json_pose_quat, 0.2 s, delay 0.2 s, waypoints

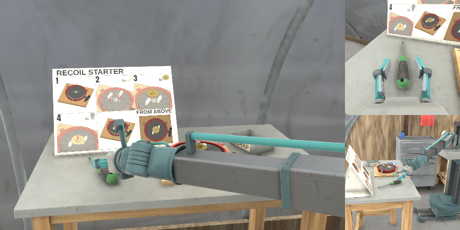R 802 743 919, 85 38 -36, 41 -91 0, 60. Camera -147 705 1341, 95 -14 -29, -15 -99 1
{"arm": {"position": [0.802, 0.743, 0.919], "rotation": [0.119, -0.807, -0.170, -0.553], "gripper": 0.060}}

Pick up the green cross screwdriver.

{"arm": {"position": [0.805, 0.744, 0.880], "rotation": [0.121, -0.807, -0.173, -0.552]}}
